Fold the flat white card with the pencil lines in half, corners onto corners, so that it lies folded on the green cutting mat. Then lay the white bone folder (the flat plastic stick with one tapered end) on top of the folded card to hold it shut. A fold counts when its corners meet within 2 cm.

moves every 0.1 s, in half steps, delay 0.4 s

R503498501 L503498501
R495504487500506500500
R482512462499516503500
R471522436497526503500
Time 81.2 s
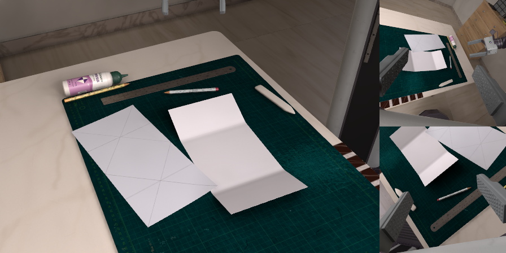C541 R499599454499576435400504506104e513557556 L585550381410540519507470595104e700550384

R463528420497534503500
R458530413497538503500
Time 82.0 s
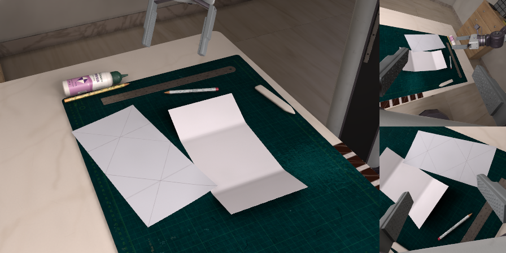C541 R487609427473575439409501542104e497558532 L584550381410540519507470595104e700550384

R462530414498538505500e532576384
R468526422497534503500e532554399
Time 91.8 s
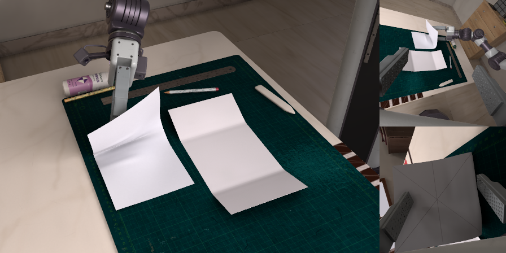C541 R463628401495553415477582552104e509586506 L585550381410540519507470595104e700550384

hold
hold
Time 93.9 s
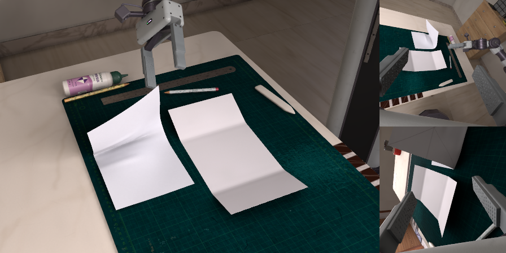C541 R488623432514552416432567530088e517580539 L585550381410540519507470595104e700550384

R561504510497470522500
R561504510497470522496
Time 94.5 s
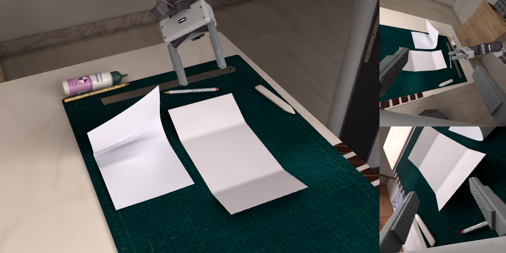C541 R507625435527556421412547503079e518578544 L585550381410540519507470595104e700550384

R560504512500470523500
R560504512498470524497
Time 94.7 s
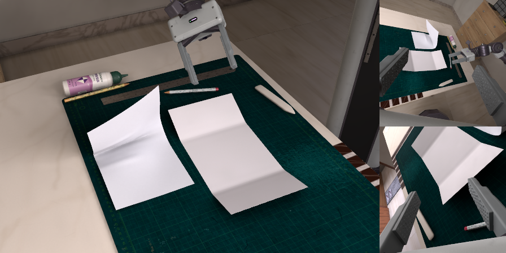C541 R511625436530557423409541496076e518577544 L585550381410540519507470595104e700550384

R558504513497472522500
R560506512497470522497e499504496
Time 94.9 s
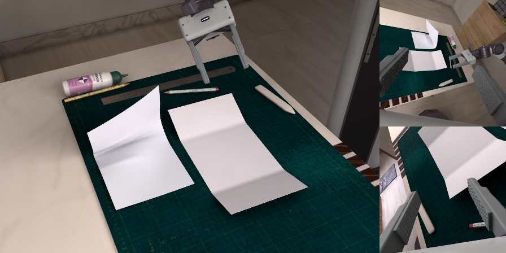C541 R519626437534560427407531483072e518576546 L585550381410540519507470595104e700550384

R558506513499470522500e497506492
R555504512499472522500
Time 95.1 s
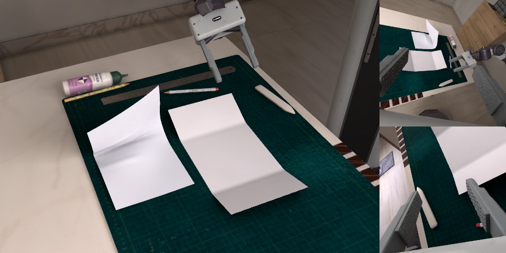C541 R524627438535562430407525475070e518576546 L585550381410540519507470595104e700550384

R546504509498478518500
R534502507498484513500
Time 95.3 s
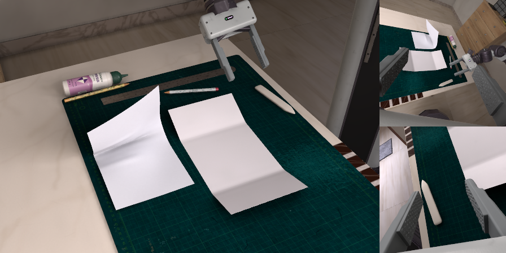C541 R530627439537564433408517465067e518575546 L585550381410540519507470595104e700550384

R519500506500490506500
hold
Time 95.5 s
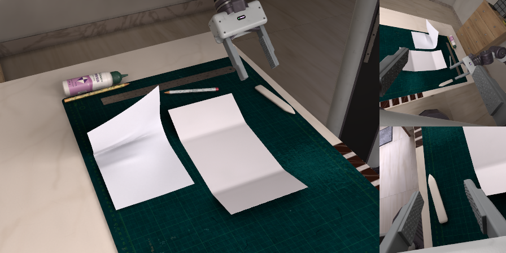C541 R536628441539567437411509455064e518576546 L585550381410540519507470595104e700550384

hold
R501500502500500500500
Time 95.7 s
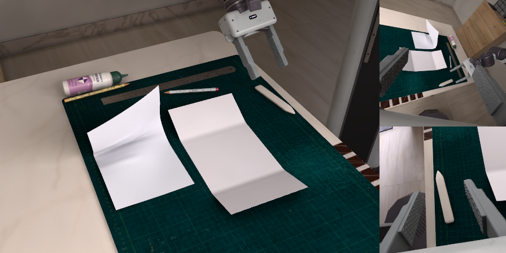C541 R541629442539570440415503447064e518576545 L585550381410540519507470595104e700550384

hold
R504510499500500500487
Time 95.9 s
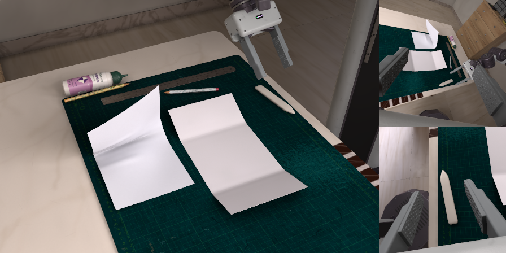C541 R543629442539571441417500444064e517576545 L585550381410540519507470595104e700550384

R508530493
R509542490500502500478
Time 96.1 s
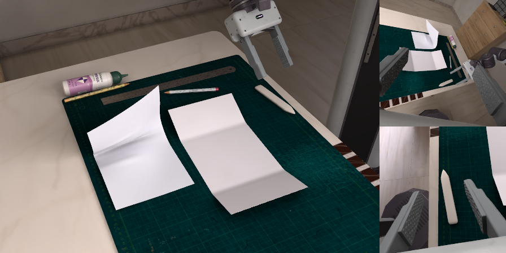C541 R543629442540571442417500444064e517576544 L585550381410540519507470595104e700550384

R509546488
R506540494
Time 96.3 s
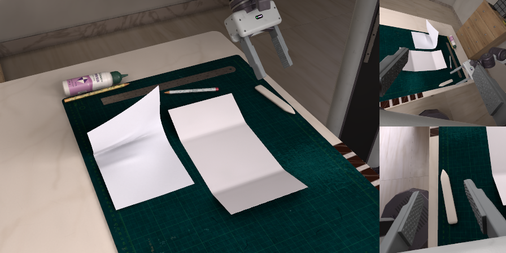C541 R543629442540571442417500444064e517576544 L585550381410540519507470595104e700550384

R505532496
R502526499
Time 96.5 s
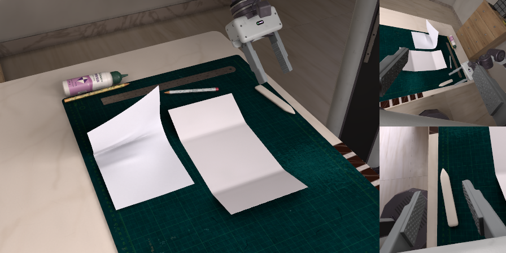C541 R544634441540571442417500444051e520580543 L585550381410540519507470595104e700550384

R501524502
R501520502
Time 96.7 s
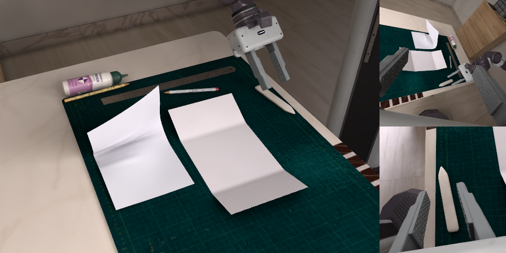C541 R545639440540571441417500444042e522583542 L585550381410540519507470595104e700550384

R502512499
R504506499500500500485
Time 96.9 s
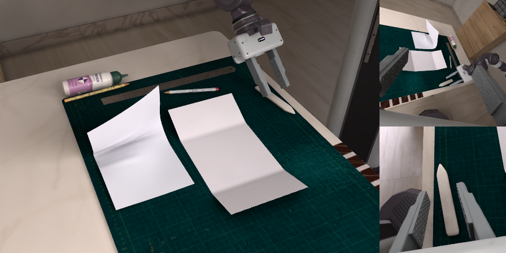C541 R545642439540571441417500444042e523584541 L585550381410540519507470595104e700550384

R504506499
R504506499500500500490
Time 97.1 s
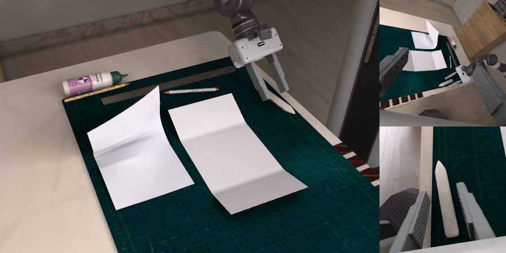C541 R545644440540571441417500444042e524585541 L585550381410540519507470595104e700550384

R504506499500500500490
R504504499500500500480
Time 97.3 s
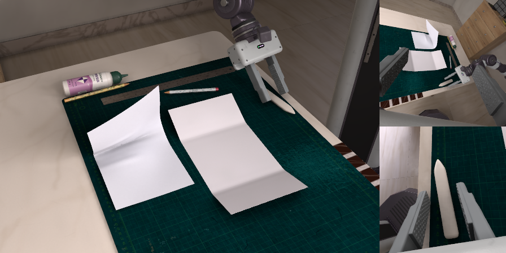C541 R545645439539571441417500444041e524585541 L585550381410540519507470595104e700550384

hold
hold
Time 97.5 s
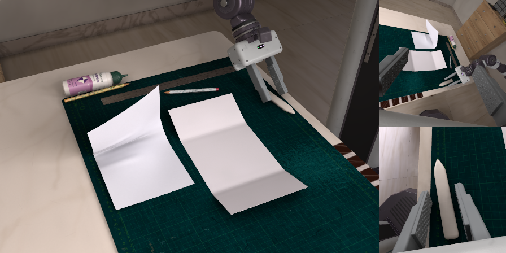C541 R545645439539571441417500444029e524585541 L585550381410540519507470595104e700550384

hold
hold
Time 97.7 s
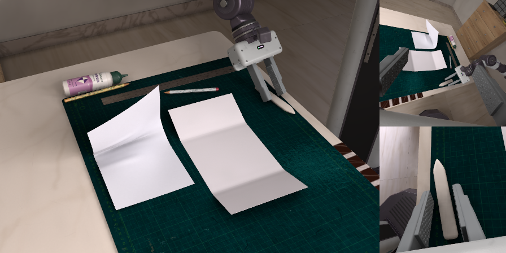C541 R545645439539570441417500444028e524585541 L585550381410540519507470595104e700550384

hold
hold
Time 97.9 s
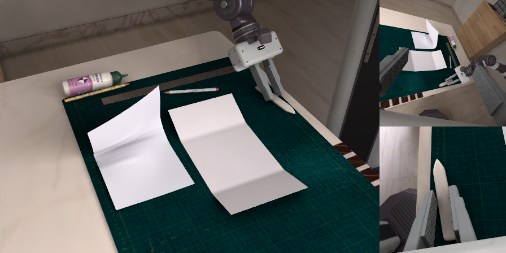C541 R545645439540571441417500444019e525585541 L585550381410540519507470595104e700550384

hold
R501470502
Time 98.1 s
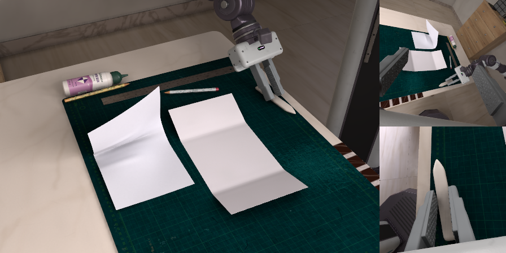C541 R545645439539570441417500444018e525585541 L585550381410540519507470595104e700550384

R498442501500502500500
R482430498500510500500e477476508
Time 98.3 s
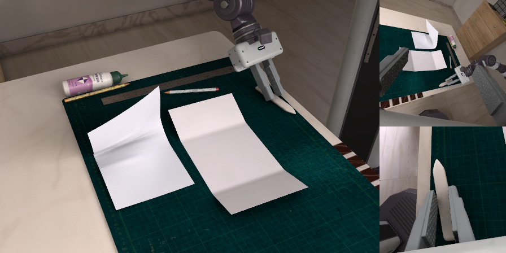C541 R545645439539570441417500444018e525585541 L585550381410540519507470595104e700550384

R467442497500520500500
R454458495500530500500
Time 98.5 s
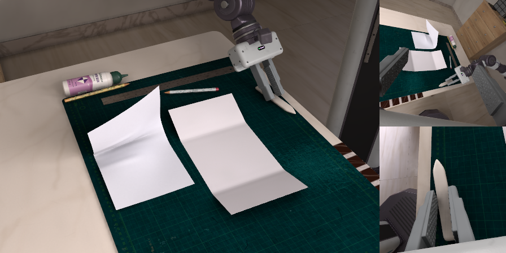C541 R545644439539571441417500445018e524585541 L585550381410540519507470595104e700550384

R449474495500534500500
R445484494498538501500
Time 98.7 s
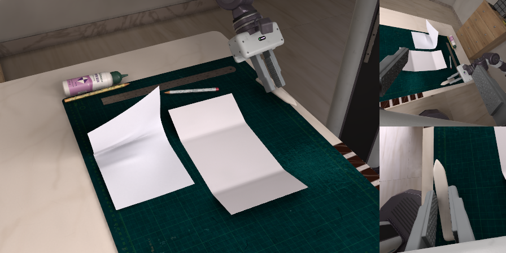C541 R544638439538571441416500446018e522583541 L585550381410540519507470595104e700550384

R441488496500540500500
R439488497500540500500
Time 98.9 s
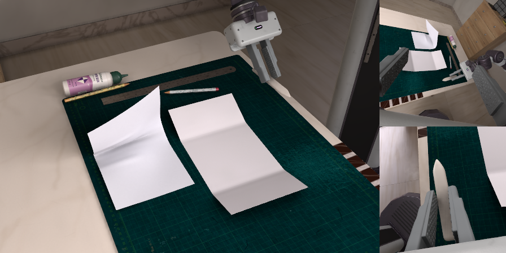C541 R539632438531571437410500456018e521580544 L585550381410540519507470595104e700550384

R440490498500538500500
R438490499499538503500
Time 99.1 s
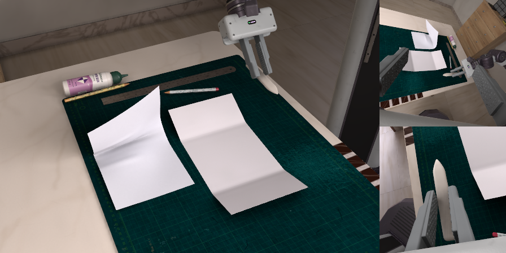C541 R534630438525571434406500465018e522580545 L585550381410540519507470595104e700550384

R438490499499540503500
R438488499501540502500
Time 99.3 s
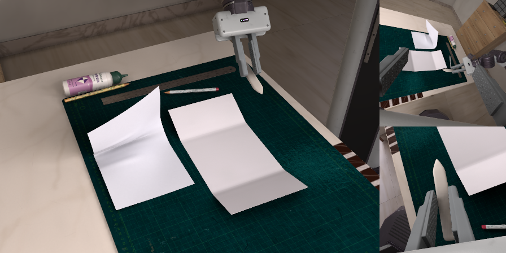C541 R528629437515571431402501479018e524580547 L585550381410540519507470595104e700550384

R440488498500540500500
R440488498500540500500
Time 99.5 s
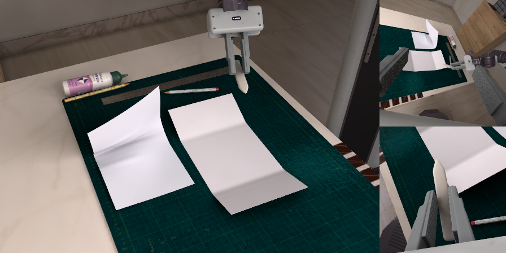C541 R520628437503571429400500496018e527581548 L585550381410540519507470595104e700550384

R440490498500540500500
R440488498501538502500
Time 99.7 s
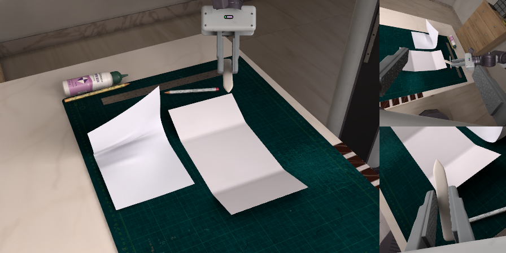C541 R513627436493571430401500511018e528582548 L585550381410540519507470595104e700550384

R441490496501538502500e499524467
R440488494500540500500
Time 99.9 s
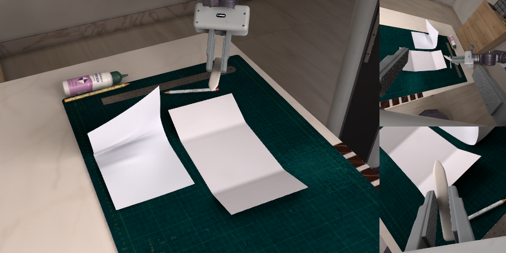C541 R508626436485571431402501521018e528583547 L585550381410540519507470595104e700550384

R437488491500540500500
R429486485501538502500
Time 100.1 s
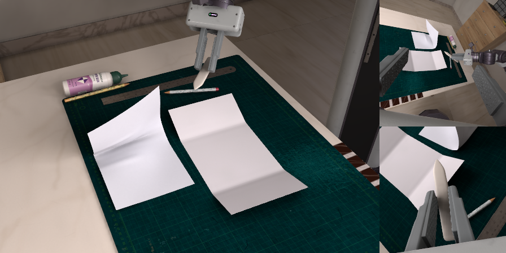C541 R500625436473571435408500538018e528585545 L585550381410540519507470595104e700550384

R422486479501538502500
R420484474500540500500e466514419
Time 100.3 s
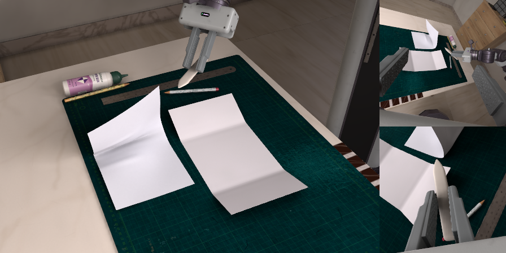C541 R495624435467571438412500548018e528586543 L585550381410540519507470595104e700550384

R421484469500540500500e472518410
R422484467500538500500e475514407
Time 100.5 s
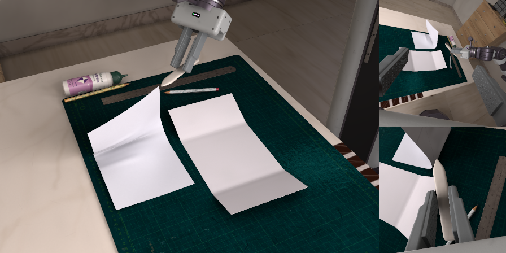C541 R486623433456571445422500563018e525589535 L585550381410540519507470595104e700550384

R426484467501536502500e472506417
R439486473501532502500e472494434
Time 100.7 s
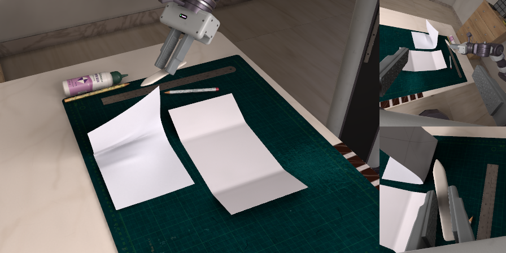C541 R478622430448571452432500573018e521590528 L585550381410540519507470595104e700550384

R455488482500524500500e473488455
R478492493500512500500e481488477
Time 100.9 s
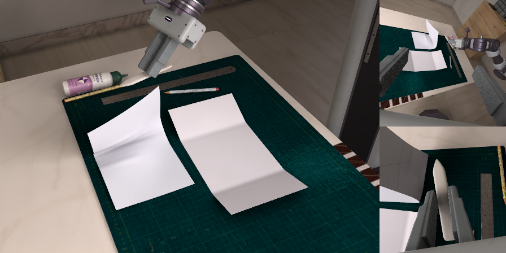C541 R469620426442571459443500582018e519592518 L585550381410540519507470595104e700550384

Re491494493
hold
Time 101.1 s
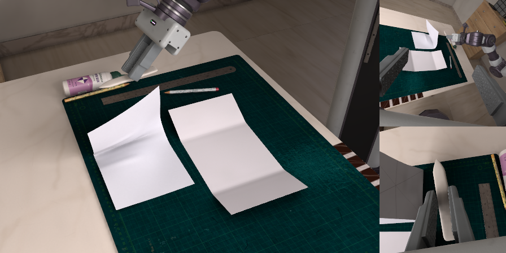C541 R462619423438571467453500588018e516592510 L585550381410540519507470595104e700550384

R503496501
hold
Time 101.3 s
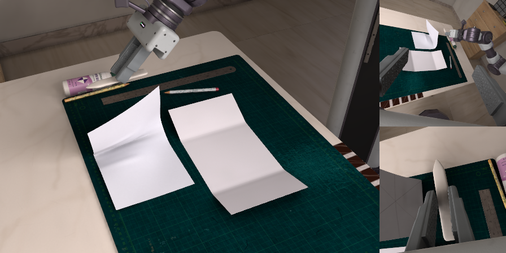C541 R459619422436571470457500590018e515591508 L585550381410540519507470595104e700550384

hold
R514496474
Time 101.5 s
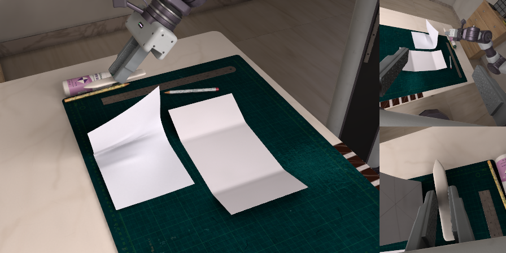C541 R459619422436571471458500591018e514590508 L585550381410540519507470595104e700550384

R525494446
R537494421
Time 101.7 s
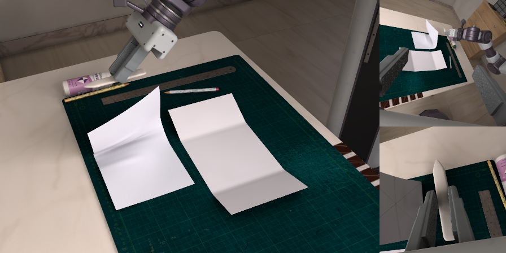C541 R459618422436571470458500591018e514590508 L585550381410540519507470595104e700550384

R544498410
R542516417498500501500
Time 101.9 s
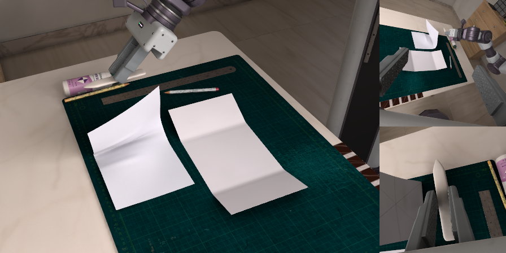C541 R460618420436571470458500591018e514590506 L585550381410540519507470595104e700550384

R534538435
R516556469
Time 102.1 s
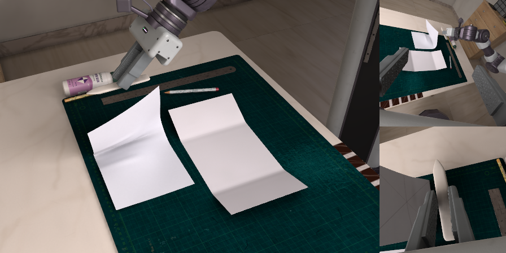C541 R463618412436571471458500591018e513590499 L585550381410540519507470595104e700550384

R503566497
R497566514
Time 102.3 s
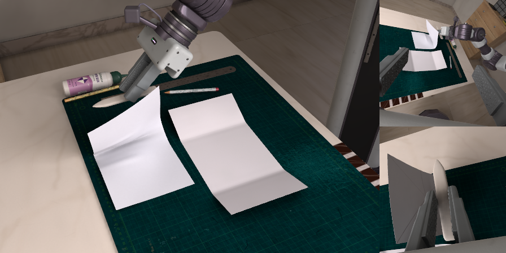C541 R468619402436571471458499591018e510587492 L585550381410540519507470595104e700550384

R497558514
R498552511
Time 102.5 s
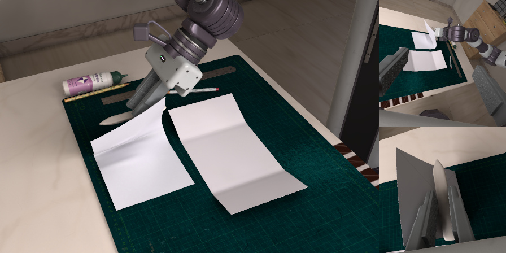C541 R470625398435570471459499591018e506583489 L585550381410540519507470595104e700550384

R499548509
R500536506
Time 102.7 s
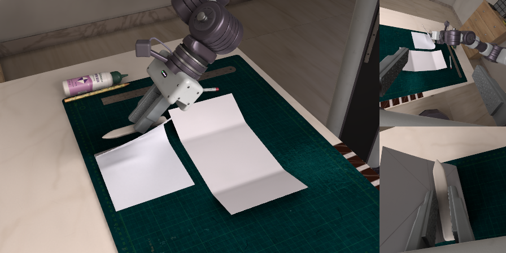C541 R469633399435570471458500591018e504580490 L585550381410540519507470595104e700550384

R501526504
R501522504
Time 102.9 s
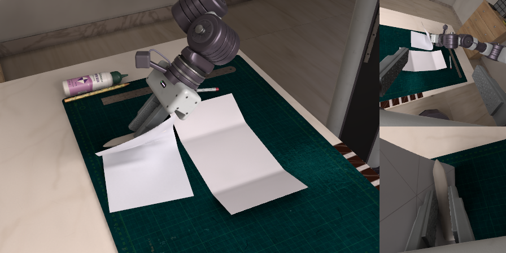C541 R469638400436571470458500591018e503579491 L585550381410540519507470595104e700550384

R501520504
R503512503
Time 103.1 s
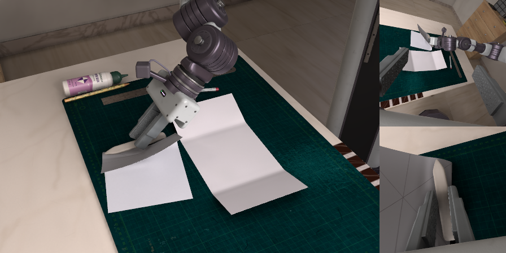C541 R469643400436571470458500591018e502579490 L585550381410540519507470595104e700550384

hold
hold
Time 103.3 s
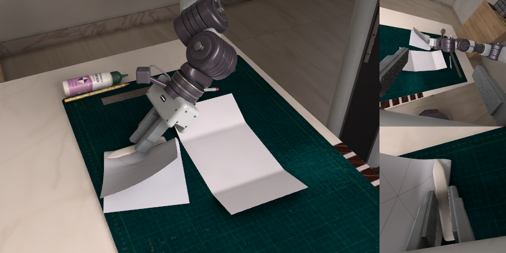C541 R469645400436571470458500591018e502579490 L585550381410540519507470595104e700550384

hold
hold
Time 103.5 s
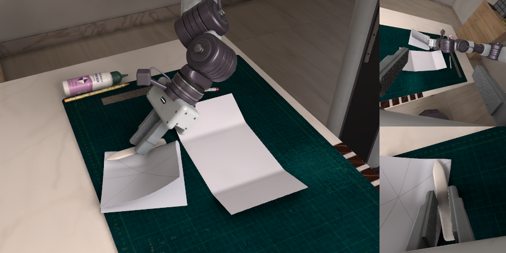C541 R468645400435570470458501591018e502578490 L585550381410540519507470595104e700550384

hold
hold
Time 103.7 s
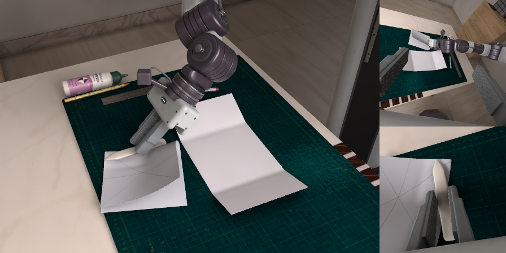C541 R469645400435570469458501591018e502578490 L585550381410540519507470595104e700550384

R504486505
R506458506504502499500e507510508
R508436504502516499500
R515430505500528500500
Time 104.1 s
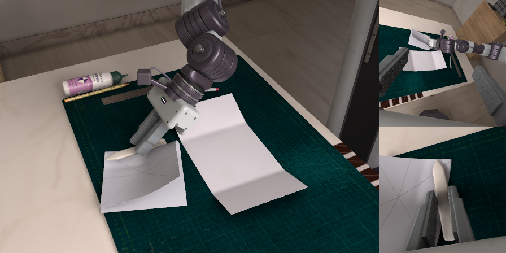C541 R469645400435570469458501591018e502578490 L585550381410540519507470595104e700550384

R522432507500536500500
R524436506501536502500
